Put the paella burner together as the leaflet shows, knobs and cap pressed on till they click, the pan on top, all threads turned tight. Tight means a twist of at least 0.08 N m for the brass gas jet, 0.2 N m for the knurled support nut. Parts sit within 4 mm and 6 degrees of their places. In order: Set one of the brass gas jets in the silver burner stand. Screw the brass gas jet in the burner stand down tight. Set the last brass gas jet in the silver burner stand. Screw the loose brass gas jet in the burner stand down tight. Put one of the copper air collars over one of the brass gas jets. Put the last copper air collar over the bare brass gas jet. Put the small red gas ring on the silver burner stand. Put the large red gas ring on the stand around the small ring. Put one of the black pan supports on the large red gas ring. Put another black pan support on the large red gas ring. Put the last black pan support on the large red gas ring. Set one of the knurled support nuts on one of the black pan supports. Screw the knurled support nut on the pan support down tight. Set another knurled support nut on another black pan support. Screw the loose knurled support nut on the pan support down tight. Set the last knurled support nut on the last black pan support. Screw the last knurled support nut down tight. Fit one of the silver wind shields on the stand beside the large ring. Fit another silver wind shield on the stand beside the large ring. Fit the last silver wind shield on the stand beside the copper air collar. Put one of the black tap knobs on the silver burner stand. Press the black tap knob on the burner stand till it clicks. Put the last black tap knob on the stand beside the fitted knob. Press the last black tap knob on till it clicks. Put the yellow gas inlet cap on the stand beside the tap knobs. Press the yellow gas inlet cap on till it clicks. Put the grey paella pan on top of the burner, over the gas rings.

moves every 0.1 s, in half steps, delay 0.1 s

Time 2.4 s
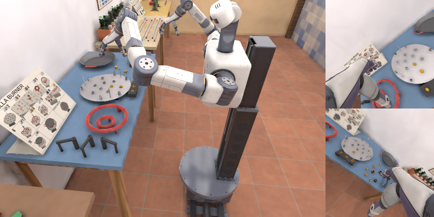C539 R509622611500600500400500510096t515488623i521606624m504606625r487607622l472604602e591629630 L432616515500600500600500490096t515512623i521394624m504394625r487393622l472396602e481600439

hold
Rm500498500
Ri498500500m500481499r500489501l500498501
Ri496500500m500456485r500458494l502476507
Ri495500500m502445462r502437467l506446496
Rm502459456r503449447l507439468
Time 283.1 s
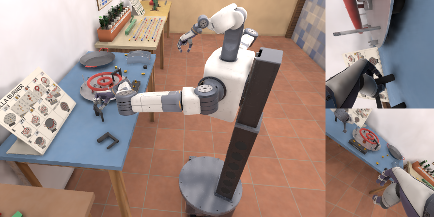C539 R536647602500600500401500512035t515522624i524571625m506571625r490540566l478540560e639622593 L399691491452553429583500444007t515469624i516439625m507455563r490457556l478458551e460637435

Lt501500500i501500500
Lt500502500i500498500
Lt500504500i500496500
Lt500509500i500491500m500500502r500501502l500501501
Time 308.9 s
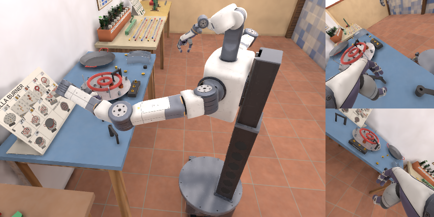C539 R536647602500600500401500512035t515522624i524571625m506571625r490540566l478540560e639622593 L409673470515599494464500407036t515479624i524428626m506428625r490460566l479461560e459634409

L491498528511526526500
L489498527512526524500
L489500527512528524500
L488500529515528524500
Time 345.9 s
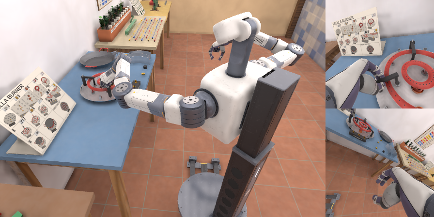C539 R586648572500600500412500547035t515522624i524571625m506571625r490540566l478540560e678622527 L410675531485594529588500547006t515465625i523444626m507443625r490457556l478458551e456635447

L500510500
L500510500
L501510498
L501508498
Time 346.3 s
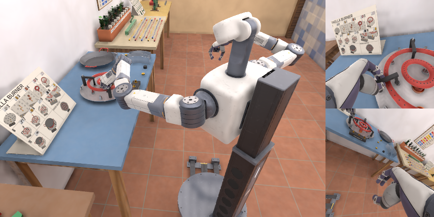C539 R586648572500600500412500547035t515522624i524571625m506571625r490540566l478540560e678622527 L410678531485594529588500547006t515465625i523444626m507444625r490457556l478458551e456637447

L500504500
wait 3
L500504500t501487496i499507497m499506497
Lt499500500i500501500m500501500
Lt500502500i500498500m500498500
Lt500504500i499496500m500496500
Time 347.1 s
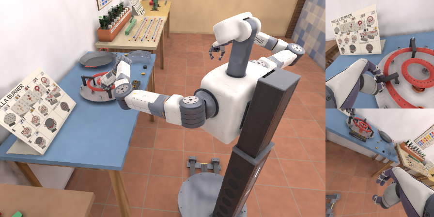C539 R586647572500600500412500547035t515522624i524571625m506571625r490540566l478540560e678622527 L410678531485594529588500547010t515467625i524443626m507442625r490457556l478458551e456637447

Lt500509499i499489499m500490499r500501502l500501501
Li500490499m500491500r500503503l501503503
Lt500504500i501494500r500502506l500501504
Lt500499500m500499501r500501504l500501503
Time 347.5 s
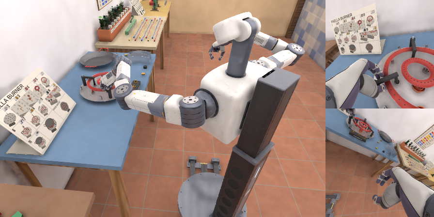C539 R586647572500600500412500547035t515522624i524571625m506571625r490540566l478540560e678622527 L410679531485594529588500547026t515475624i523433625m507433625r490460558l478460553e456637447

Lt500498500r500500503l500500502
Lr500500502l500500503
Lr500500502
Lr500500502l500500503
